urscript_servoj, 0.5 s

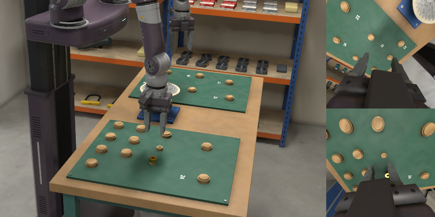R joints 18 47 36 82 2 15 -115, 425 -307 84, 0 1 -100, 100 8 0, 40. L joints 6 15 41 112 1 11 -62, 345 216 198, 1 0 -100, -83 -56 -1, 67. Torso joints 911. Base. Camera 863 -1600 793, -28 86 -42, 95 32 4
servoj([0.3185, 0.8192, 0.6282, 1.4291, 0.0369, 0.2665, -2.0000]) # right
rq_move(147) # right
servoj([0.0986, 0.2639, 0.7162, 1.9551, 0.0114, 0.1967, -1.0846]) # left
rq_move(73) # left
set_torso([0.911])
set_base([0.000, 0.000, 0.0000])

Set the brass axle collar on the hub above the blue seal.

servoj([0.4618, 1.0346, 0.5293, 1.1984, -0.0002, 0.3735, -2.1191]) # right
servoj([0.0988, 0.2641, 0.7163, 1.9553, 0.0084, 0.1968, -1.0820]) # left
set_base([0.000, 0.000, -0.0001])
